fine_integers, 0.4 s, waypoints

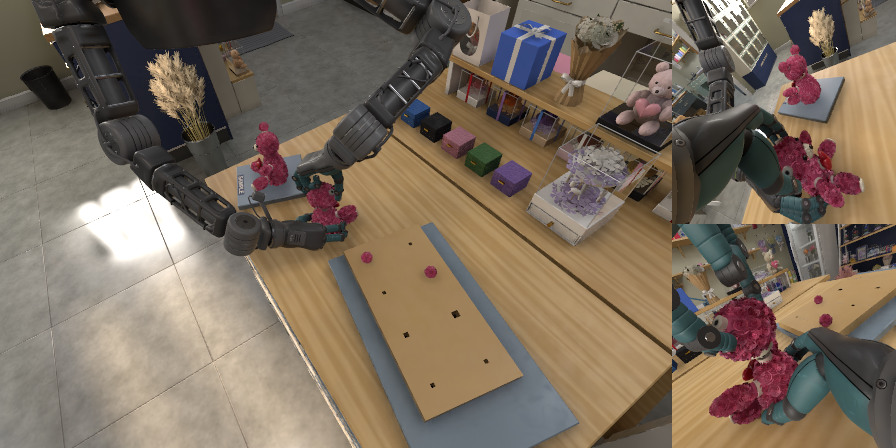R 358 198 37, -67 47 -58, 57 82 0, 75, tips 17 1 124, 25 89 126, 6 92 125, -10 43 55. L 355 201 147, 2 -2 -100, 54 84 0, 63, tips 15 -9 125, 24 -87 125, 6 -87 125, -10 -43 56. Base. Camera 929 211 729, -63 1 -78, 13 99 -9
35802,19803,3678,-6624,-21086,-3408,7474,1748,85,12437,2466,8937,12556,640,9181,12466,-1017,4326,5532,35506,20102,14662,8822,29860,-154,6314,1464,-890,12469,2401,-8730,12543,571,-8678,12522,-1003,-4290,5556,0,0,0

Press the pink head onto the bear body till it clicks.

35723,19746,3510,-6670,-21061,-3319,5954,2191,5791,11036,2154,5956,12161,592,6464,11964,-1015,4282,5571,35435,20188,13251,8817,29863,-95,4810,2004,-6171,10660,2122,-5721,12051,524,-6005,11837,-1001,-4294,5549,-4,-1,1
